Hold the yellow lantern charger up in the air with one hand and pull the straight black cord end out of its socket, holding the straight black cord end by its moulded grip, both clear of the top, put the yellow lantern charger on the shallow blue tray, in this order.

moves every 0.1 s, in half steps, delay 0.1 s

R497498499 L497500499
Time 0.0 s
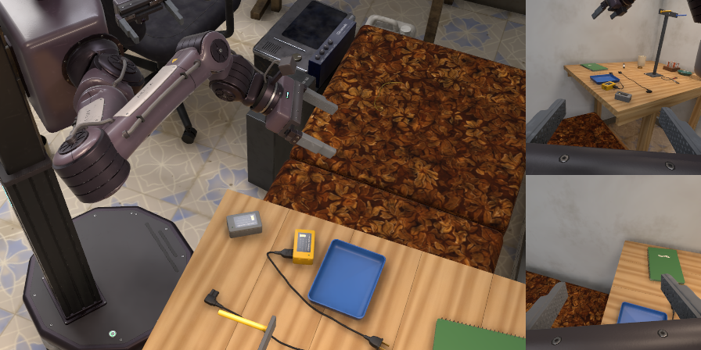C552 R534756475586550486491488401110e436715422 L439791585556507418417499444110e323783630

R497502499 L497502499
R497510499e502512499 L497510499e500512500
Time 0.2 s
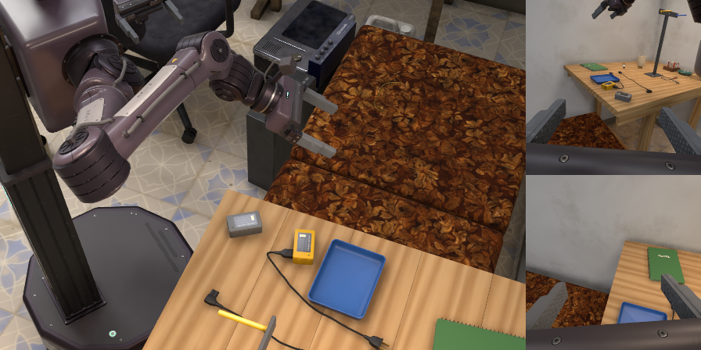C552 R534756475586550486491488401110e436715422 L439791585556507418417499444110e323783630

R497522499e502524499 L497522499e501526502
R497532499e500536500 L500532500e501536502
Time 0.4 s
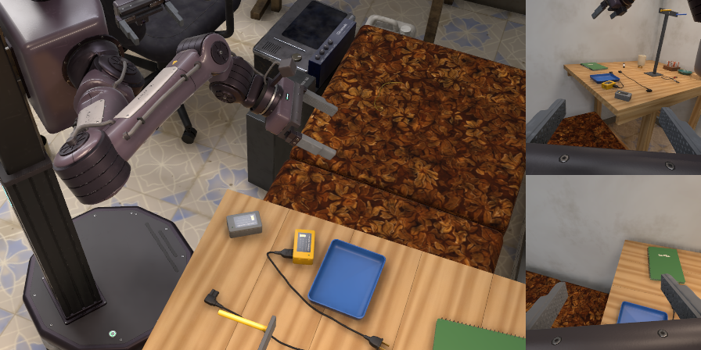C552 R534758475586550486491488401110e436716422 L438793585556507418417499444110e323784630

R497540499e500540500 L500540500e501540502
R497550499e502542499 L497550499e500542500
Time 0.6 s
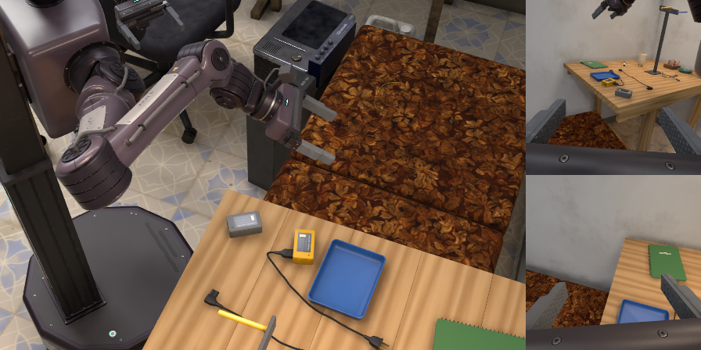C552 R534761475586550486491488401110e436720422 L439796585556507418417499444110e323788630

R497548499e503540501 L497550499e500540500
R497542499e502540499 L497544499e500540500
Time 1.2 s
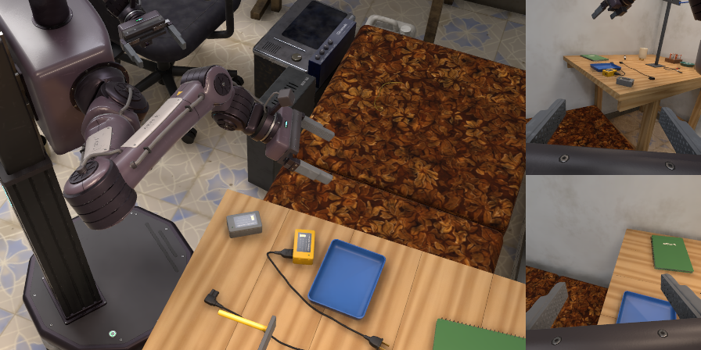C552 R534777475586550487491488401110e436733422 L438812585556507418417499444110e323801630

R497542499e500542500 L497542499e500542500
R497540499e500542500 L499540498e500542500
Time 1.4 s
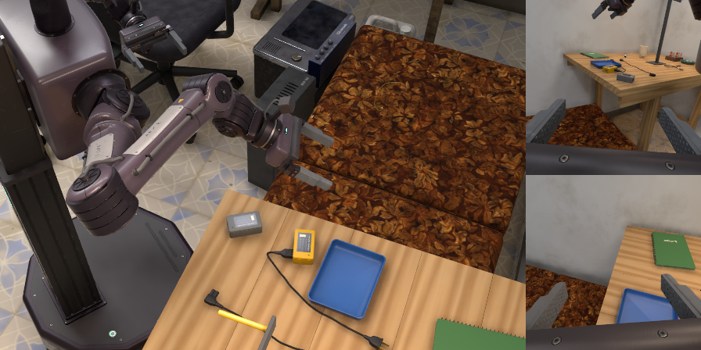C552 R534782475586550486491488401110e436738422 L439817585556507418417499444110e323806630

R497540499e502542499 L499540498e500542500
R498538501e503540501 L497538499e500540500
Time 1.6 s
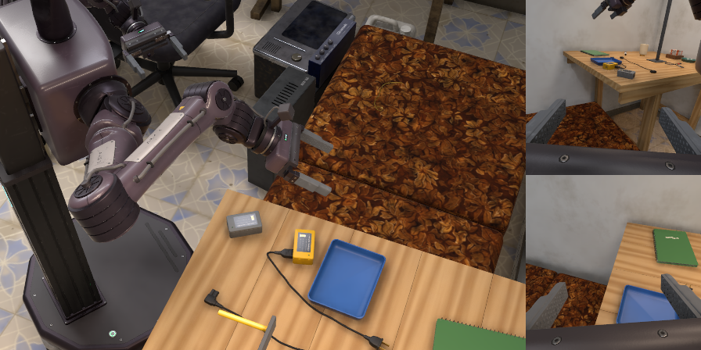C552 R534786475586550486491488401110e436743422 L439821585556507418417499444110e323810630

R498538501e501540502 L498538501e500540500
R497538499e500542500 L498538501e500542500
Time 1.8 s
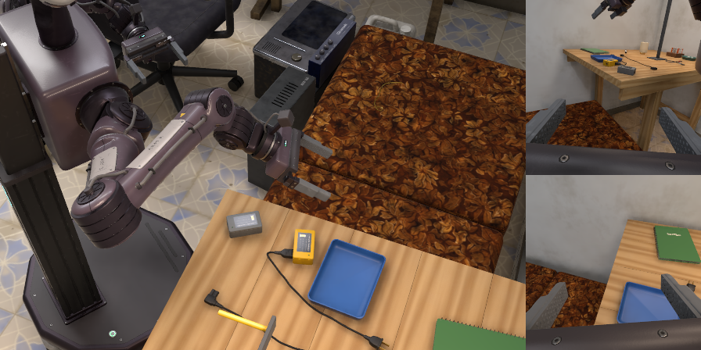C552 R534791475586550487491488401110e436747422 L439826585556507418417499444110e323815630

R497540499e500542500 L497540499e500542500
R497542499e500542500 L497542499e500542500
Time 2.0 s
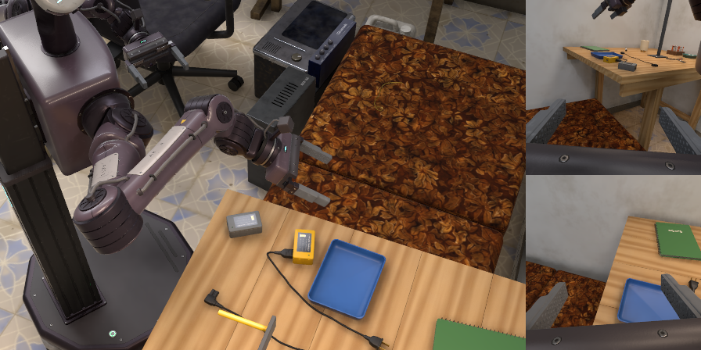C552 R534795475586550487491488401110e436752422 L439830585556507418417499444110e323819630

R499538498e500542500 L499540498e500542500
R499530498e500542500 L500532500e500542500
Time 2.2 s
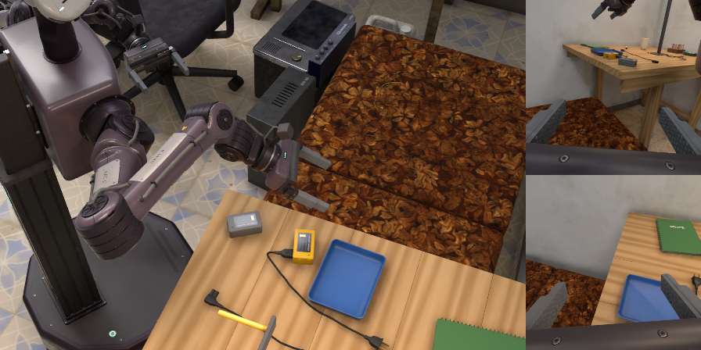C552 R534799475586550487491488401110e436756422 L438834585556507418417499444110e323824630

R497518499e500532500 L498518501e500532500
R497508499 L497506499e500516500
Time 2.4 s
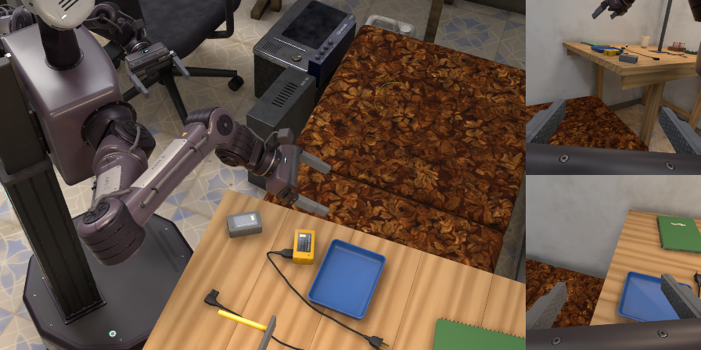C552 R534803475586550487491488401110e436761422 L439838585556507418417499444110e323829630

hold
hold
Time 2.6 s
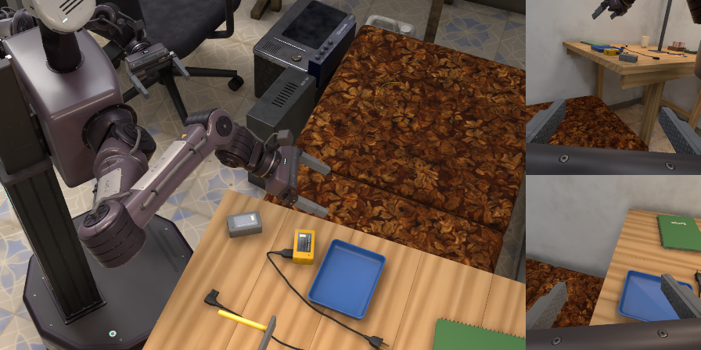C552 R534804475586550486491488401110e436763422 L439838585556507418417499444110e323831630

hold
hold
R496502498500494500461e493524493 L506498487503500501460
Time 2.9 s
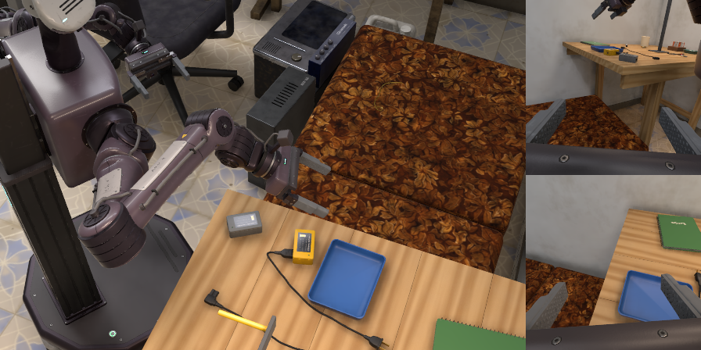C552 R534804475586550486491488401110e436763422 L439838585556507418417499444110e323831630

R496506498499488503500e484548482 L514492470504502502460
R494510499499478506500 L526484446507504503460
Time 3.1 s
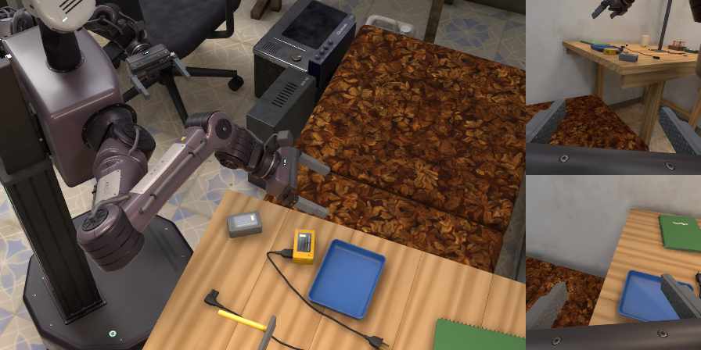C552 R534804475586550489494488401110e435765421 L440838583556508417417499444110e323831631

R494514499498470508500e434538489 L535480428508504505500
R492514498496466509500 L540476421510504505460
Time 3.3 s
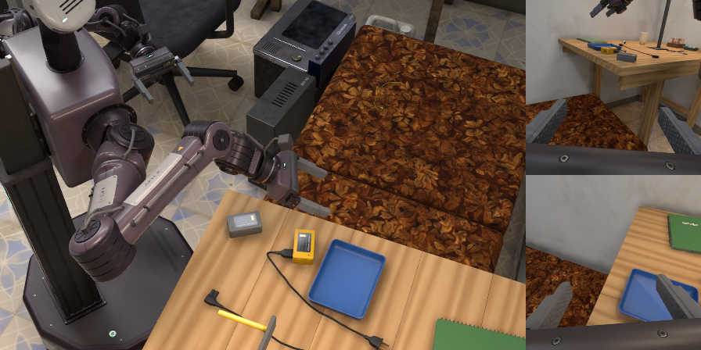C552 R533806475585553496503487401091e431770419 L443836576554511417416499446100e327833633

R491514496495464508500 L543476417510504505460e600554509
R491514496497464507500e454540498 L543476414510506505460e616556501
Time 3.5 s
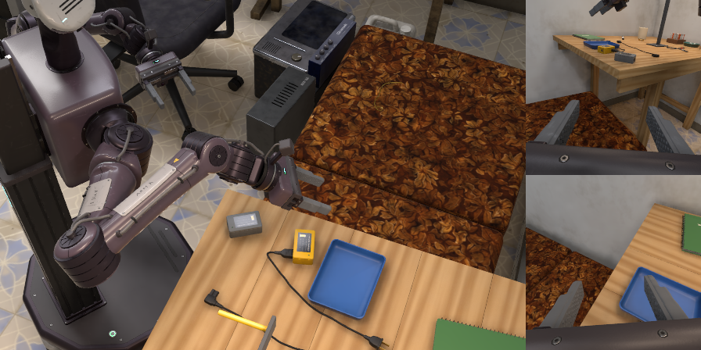C552 R533807474583556506517486402071e424774418 L448834567552516416415500447071e336837635

R491516496498464508500e472548496 L542474412511506507500e629548495
R489516497498464508500e483532499 L543476414511504507500e636536488
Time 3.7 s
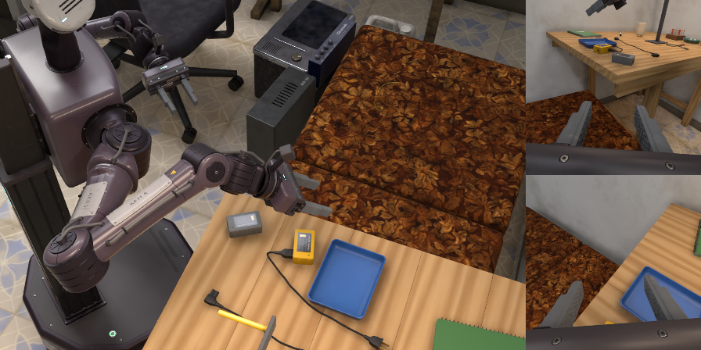C552 R532809474580558517530486406071e418778418 L453831558550520416414500449043e348844635

R489516497498464508500e487514501 L544476416510504505500e639526482
R488514496496464509500e491504501 L543474417510506505500e642512475
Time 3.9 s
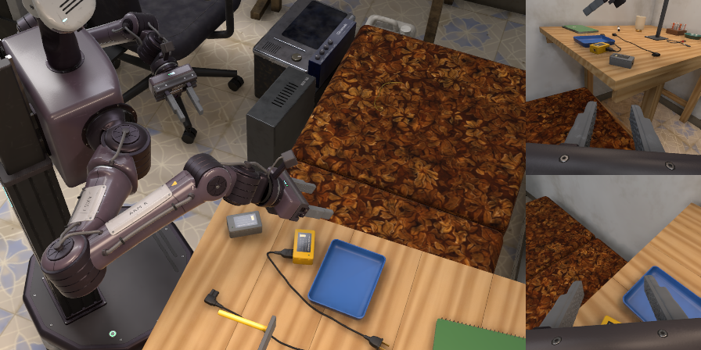C552 R531811474575561527543486411071e416782418 L459829548548525416413499450039e363848635

R488512496496464509500 L541474415510506508500e643496468
R486514497498466508500 L541474415510506508500e636482460
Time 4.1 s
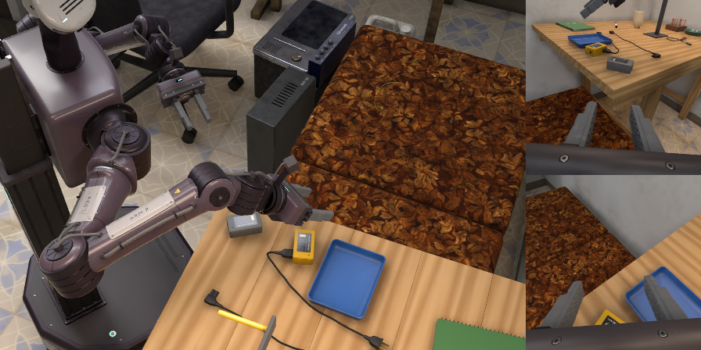C552 R530813473568564536556486418071e415782418 L464826539545529416412499453039e379849632

R486516497497466507500 L541474415510506505500e630472455
R485516495495464508500 L541474415510504505500e622462450
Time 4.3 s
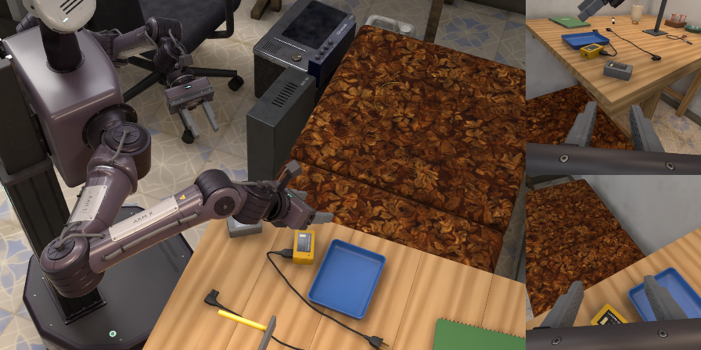C552 R529814473561566544566488426071e415782418 L469823530542533416411498455039e394848628

R485514495496464509500 L543474414510504505500e612454445
R486514497496466509500 L543474417510506505500e601446439
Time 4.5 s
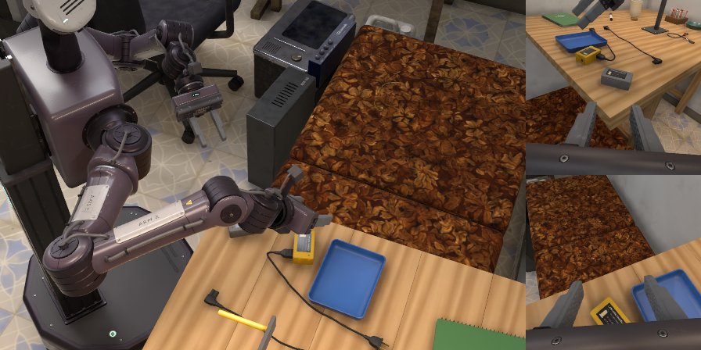C552 R527816472552569551576489436071e417780418 L474821521540538416410498456039e407844623

R485514495496466509500 L543474417511506507500e592440436
R485514495498466508500 L543474417511504507500e583436432
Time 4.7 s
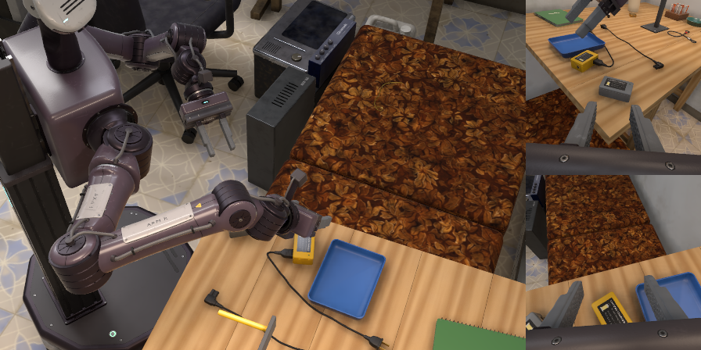C552 R526818471543571556584491447071e420778418 L479818512537542417409498458039e418838617

R487514494498466508500 L540474416509504506500e572424441
R486516492496464509500 L535476424508504505500e560418453
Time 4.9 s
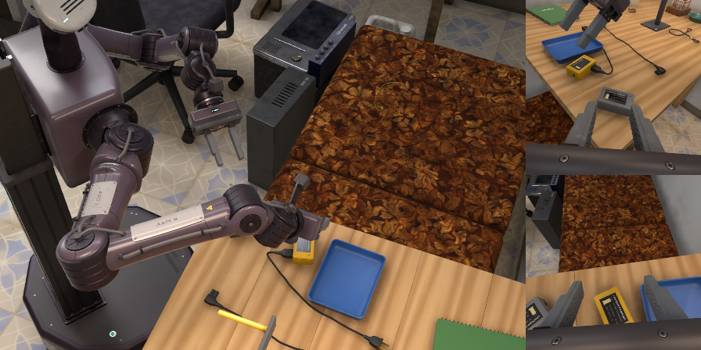C552 R525820471533572560591493459071e424775418 L484816502534546418409497460039e428831610

R484514493495464508500e550458512 L532478438507504503500e548418463
R485512495497468507500e546458514 L524482455505502504500e533432477
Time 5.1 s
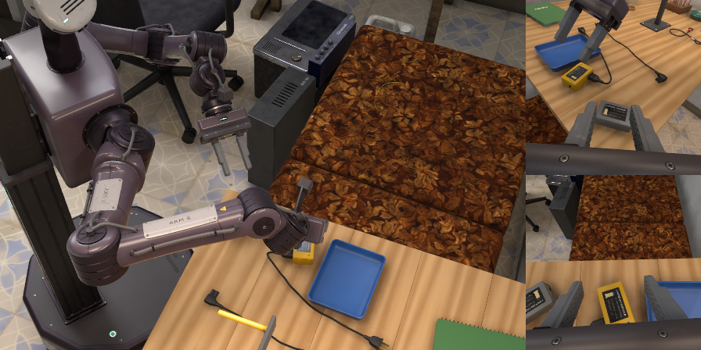C552 R524822470522574563596496472071e429771418 L488814494532550419408497461039e434822605

R485510495497474507500e545466512 L514486473e523448488
R489506497499480506500 L504492488500502500500e510472494
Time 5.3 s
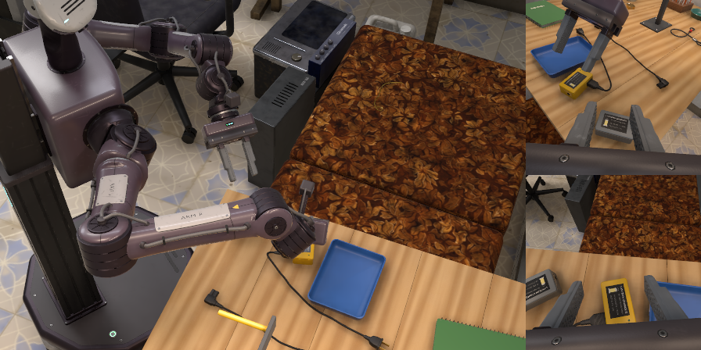C552 R522823469513576564599498483071e433767420 L491812490531552420408496462039e438814603

R494502499499486503500 L501496497
R494502499 L497498499500500500500
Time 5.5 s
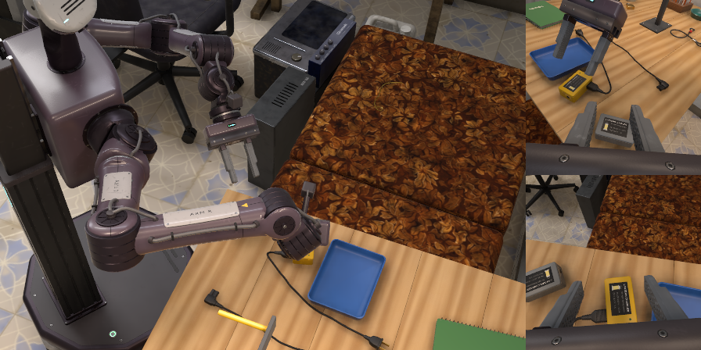C552 R522824469507576565599500490071e437764421 L491812489530552420407496463039e439811602

hold
R497498499
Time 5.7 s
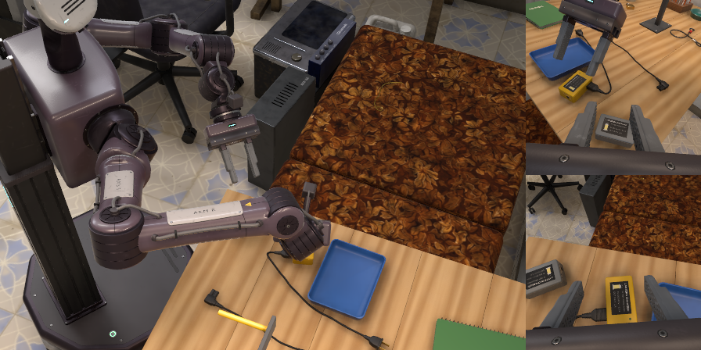C552 R521824468505576565600500491071e438763422 L492812489530552420407496462039e439810602

hold
hold
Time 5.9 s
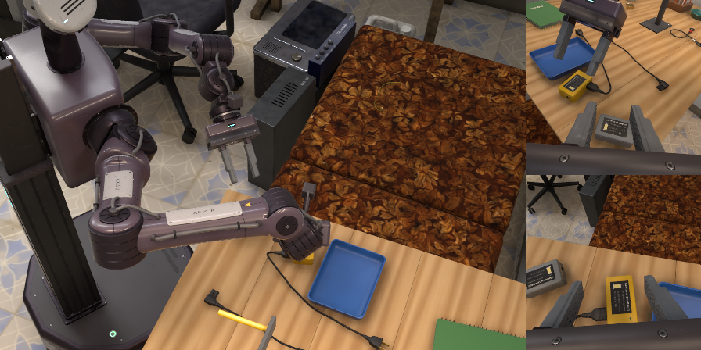C552 R521824468506576565600500491071e438763422 L491812489530552420407496462039e439810602

hold
R497498502 L497498502
R494496501 L495496503
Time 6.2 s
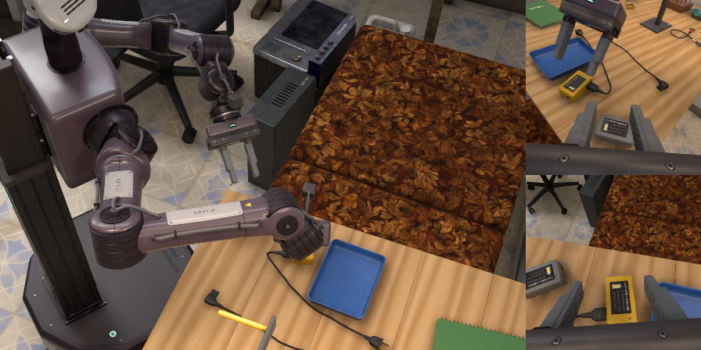C552 R522824468506576565600500491071e438763422 L491812489530552420407496462039e439810602

hold
hold
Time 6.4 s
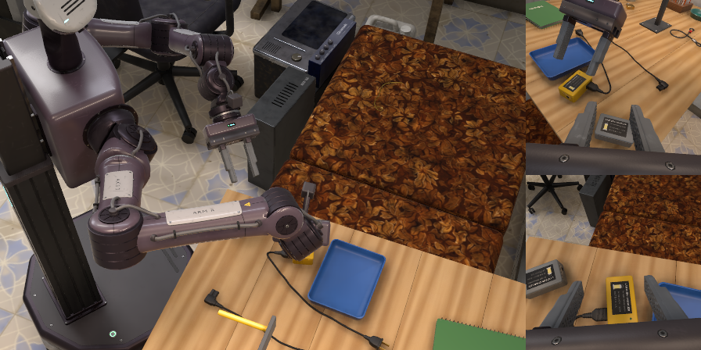C552 R521824468506576565600500491071e438763422 L491811489530552420407496462039e439810602

hold
R500510504498500501500
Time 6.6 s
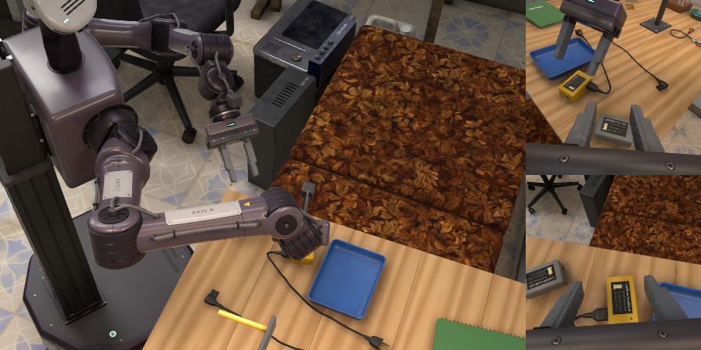C552 R521824468506576565600500491071e437763422 L491811489530552420407496462039e439810602

R504524507 L497498499
R506542510
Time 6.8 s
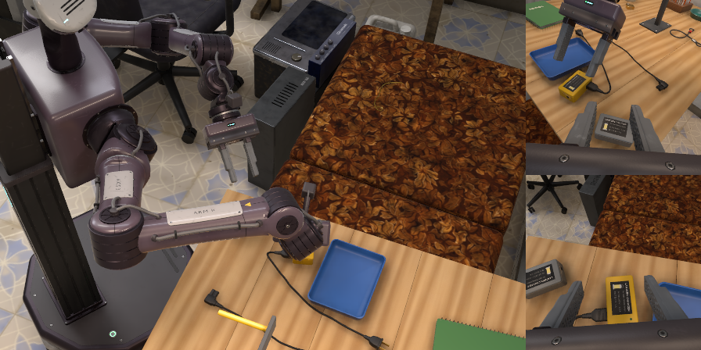C552 R522826469505577564600500491071e438764422 L491811489530552420407496462039e439810602

R507552515
R506550517499500498500
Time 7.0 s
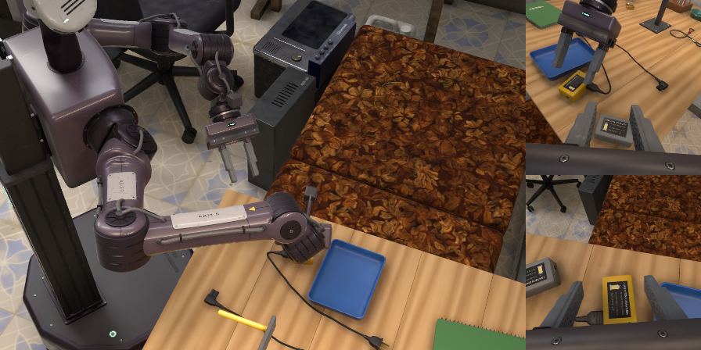C552 R523831470505577564600501491071e440765421 L491811489530552420407496462039e439810602

R503542517
R500534514
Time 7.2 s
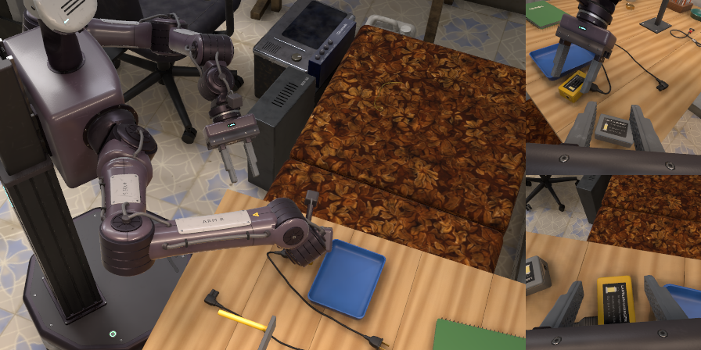C552 R524837472505577564600500491071e441767421 L491811489530552420407496462039e439810602

R498526513
R500518507
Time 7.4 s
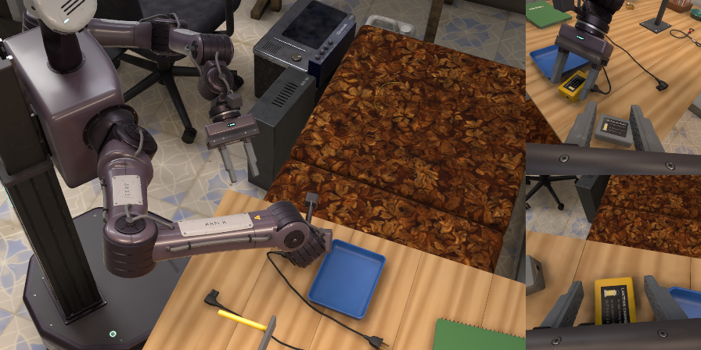C552 R524840473505577564600500492071e442769421 L491811489530552420407496462039e439810602

R498510504
R498504504
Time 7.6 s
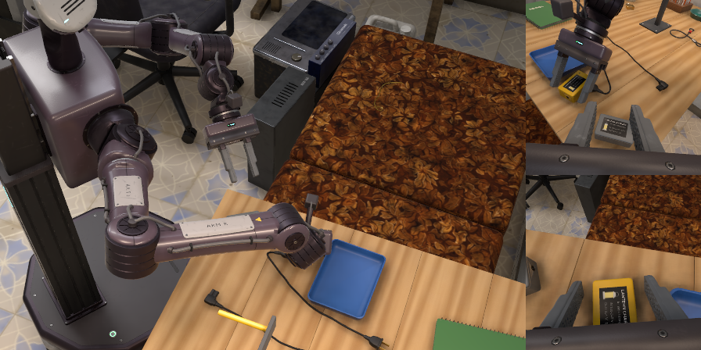C552 R524842474505577564600500491071e443769420 L491811489530552420407496462039e439810602

hold
hold
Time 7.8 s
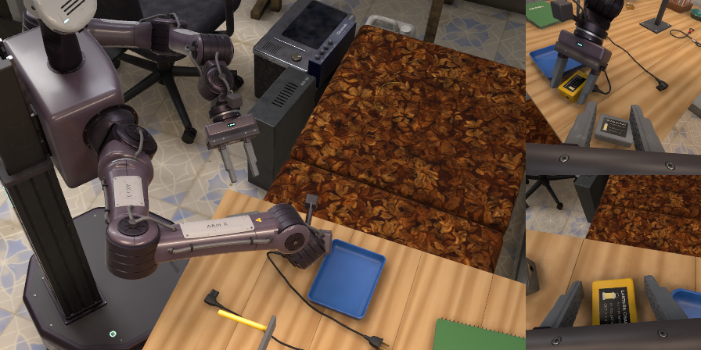C552 R524843474506577564600500491071e443769420 L491811489530552420407496462039e439810602

R497498499500500500460
R497498499500500500460
R497498499500500500460
hold
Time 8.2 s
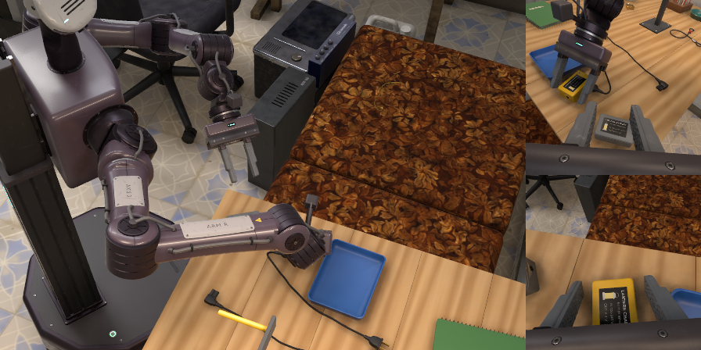C552 R524843474505577564600500491071e443769420 L491811489530552420407496462039e439810602

R498498501500500500460
R498498501500500500460
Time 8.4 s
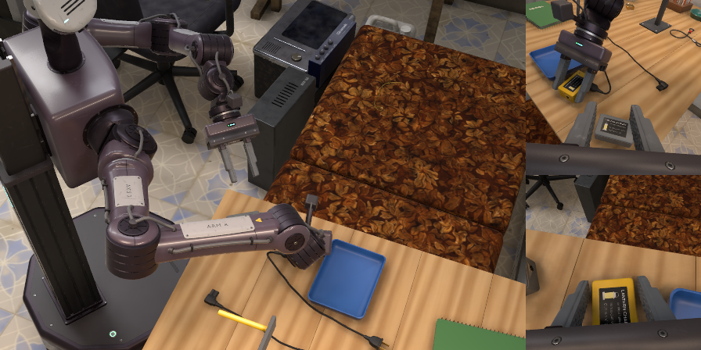C552 R524843474505577564600500491055e443769420 L491811489530552420407496462039e439810602

R498498501500500500490
R498498501500500500490
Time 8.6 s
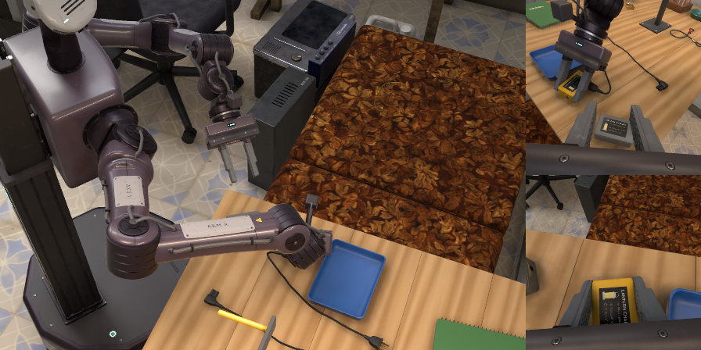C552 R524843474505577564600500491045e443769420 L491811489530552420407496462039e439810602

R498498501500500500490
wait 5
R494488499
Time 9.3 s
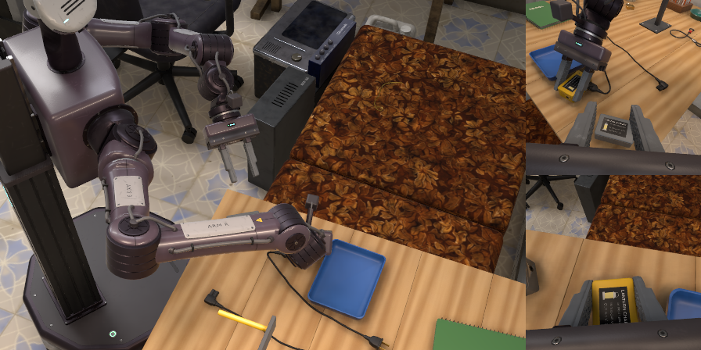C552 R524843474505577564600500491044e444770420 L491811489530552420407496462039e439810602

R491480496
R479470489
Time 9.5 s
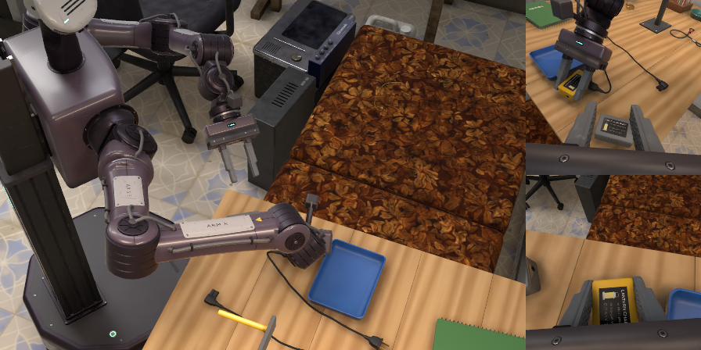C552 R524842474505577564600501491044e443769420 L491811489530552420407496462039e439810602

R465464482
R446464474e448484500
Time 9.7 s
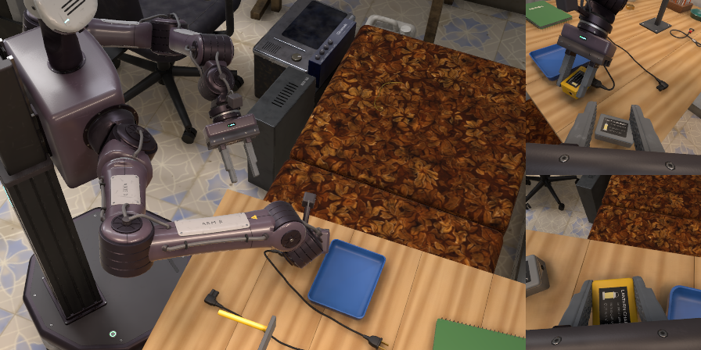C552 R521838472505577564600500491044e441768420 L491811489530552420407496462039e439810602

R436468469500502500500e437486501
R441474473502514503500
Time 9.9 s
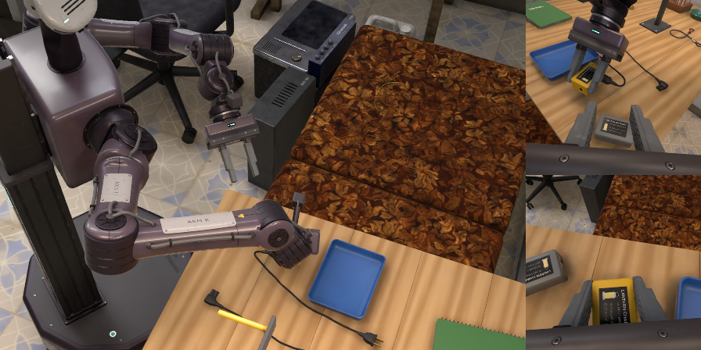C552 R515835469506577564600500491044e435766420 L491811489530552420407496462039e439810602

R452480480504528507500
R458484486505534508500 L498500501
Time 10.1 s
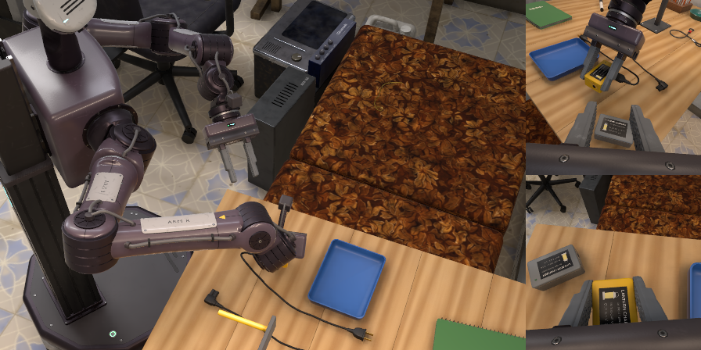C552 R509832466509576564599502483044e426765421 L491811489530552420407496462039e439810602

R457484487504536510500
R457482491504536510500e428542505
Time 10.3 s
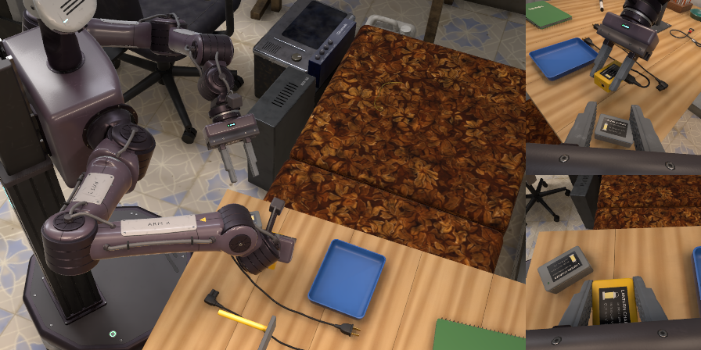C552 R505831465515575564595506470044e417767421 L491812489530552420407496462039e439810602

R459478495505536508500e438582499
R464476503505534508500e460624489
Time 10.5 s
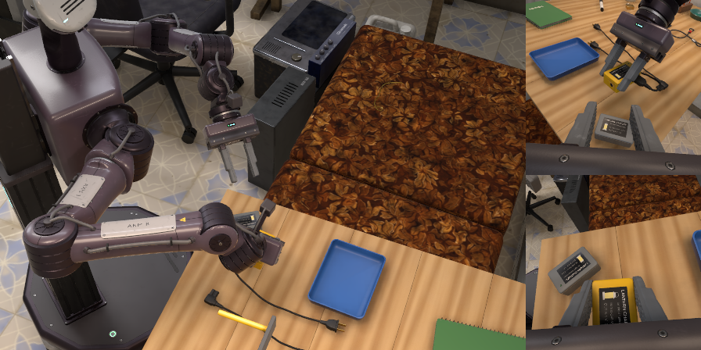C552 R501829464522575562590509457044e409771422 L491812489530552420407496462039e439810602

R471476511505532508500e490638492
R489476524504532510500e508598497
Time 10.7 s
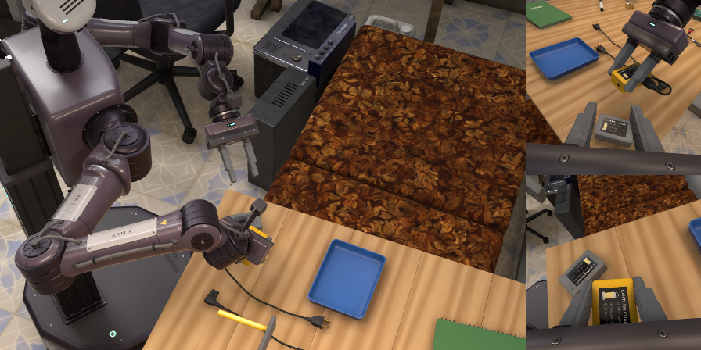C552 R497827464528574561583513446044e403784421 L491811489530552420407496462039e439810602

R506476532504534510500e511544498
R519478535504534510500e516512495
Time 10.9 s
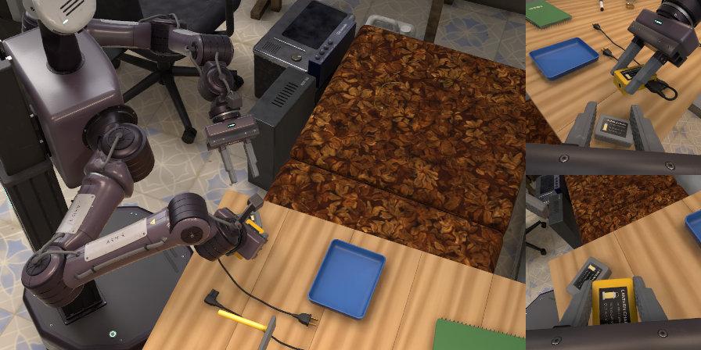C552 R496825466532574559577516438044e403796421 L491812489530552420407496462039e439810602

R528482534504536507500
R533488531504536507500
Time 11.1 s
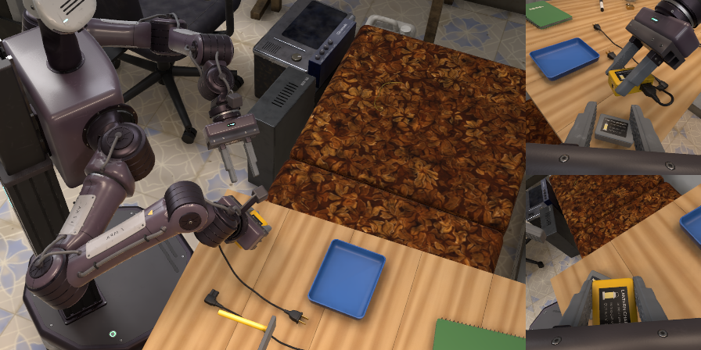C552 R499822471537575554565520427044e404798421 L491812489530552420407496462039e439810602

R534488528505534508500
R530490526506532506500
